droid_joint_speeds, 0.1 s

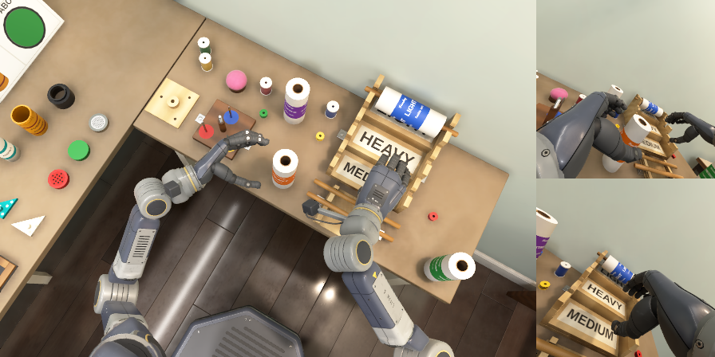R joints 9 74 -58 85 11 -84 52, 651 -16 138, 49 -4 -87, 87 1 49, 59, tips 15 10 124, 21 84 125, 4 84 126, -12 85 122, -27 87 109. L joints 68 38 -50 106 81 -50 38, 545 221 144, 38 -90 -22, -92 -34 -21, 79, tips 15 0 125, 21 -94 126, 4 -94 126, -13 -93 122, -27 -94 108. Torso joints 385. Base. Camera 316 65 1080, 22 12 -97, 50 -86 0

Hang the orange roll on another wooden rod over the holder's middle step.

[0.09, -0.08, 0.09, 0.51, 0.33, -0.65, 0.01, 0.38, 0.000, 0.000, 0.000, 0.000, 0.000, 0.000, 0.000, 0.000, 0.000, 0.000, 0.000, 0.000, 0.000, 0.000, 0.000, 0.29, -0.73, -0.14, 0.25, -0.40, 0.15, 0.27, 0.19, 0.000, 0.000, 0.000, 0.000, 0.000, 0.000, 0.000, 0.000, 0.000, 0.000, 0.000, 0.000, 0.000, 0.000, 0.000, 0.003, 0.000, 0.000, 0.00]
